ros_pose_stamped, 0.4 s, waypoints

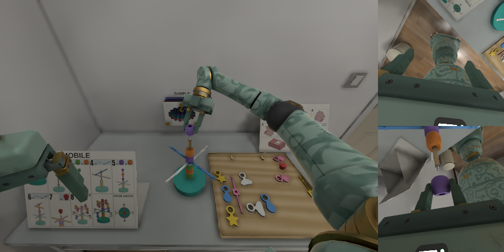R 491 -230 328, -38 55 -74, -82 -57 0, 36. L 326 124 398, 0 0 -100, 0 -100 0, 110. Base. Head -27 34. Camera 137 -41 615, 73 -38 -57, -46 -89 0
right_pose: {position: {x: 0.4907, y: -0.2300, z: 0.3283}, orientation: {x: -0.828, y: 0.429, z: 0.319, w: 0.168}}
right_gripper: {position: 0.0360}
left_pose: {position: {x: 0.3256, y: 0.1236, z: 0.3982}, orientation: {x: -1.000, y: 0.000, z: 0.002, w: 0.001}}
left_gripper: {position: 0.1100}
base: {forward: 0.0000, left: 0.0000, turn_left: 0.000}
head: {pan: -0.478, tilt: 0.600}

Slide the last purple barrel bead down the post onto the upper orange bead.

right_pose: {position: {x: 0.4905, y: -0.2292, z: 0.3028}, orientation: {x: -0.828, y: 0.429, z: 0.319, w: 0.168}}
right_gripper: {position: 0.0261}
left_pose: {position: {x: 0.3256, y: 0.1237, z: 0.3982}, orientation: {x: -1.000, y: 0.000, z: 0.002, w: 0.001}}
base: {forward: 0.0000, left: 0.0000, turn_left: 0.001}
